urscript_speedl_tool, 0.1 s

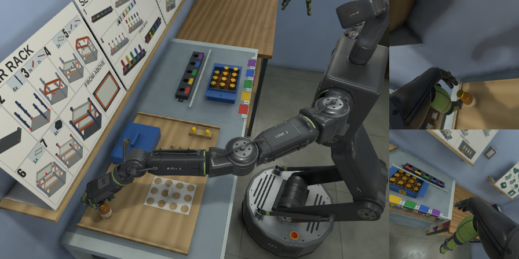R 461 611 1261, 0 100 0, -88 0 48, 96, tips 15 -12 123, 21 106 124, 4 106 125, -13 107 122, -28 104 102. L -300 837 437, -18 98 -4, 94 18 27, 37, tips 15 -20 124, 24 -73 126, 6 -73 125, -10 -40 66, -21 -39 60. Base. Camera 1778, 0 75 66, 100 0 0

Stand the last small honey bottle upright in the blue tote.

speedl(in_tool([0.000, 0.000, 0.000, 0.00, 0.00, 0.00]), a=5) # right
rq_move(0) # right
set_thumb([0.000, 0.000, 0.000]) # right
set_index([0.000, 0.000, 0.000]) # right
set_middle([0.000, 0.000, 0.000]) # right
set_ring([0.000, 0.000, 0.000]) # right
set_little([0.000, 0.000, 0.000]) # right
speedl(in_tool([0.015, 0.007, 0.074, 0.00, 0.00, 0.00]), a=5) # left
rq_move(155) # left
set_thumb([0.000, 0.000, 0.000]) # left
set_index([0.000, 0.000, 0.000]) # left
set_middle([0.000, 0.000, 0.000]) # left
set_ring([0.000, 0.000, 0.000]) # left
set_little([0.000, 0.000, 0.000]) # left
set_base([0.000, 0.000, 0.00])
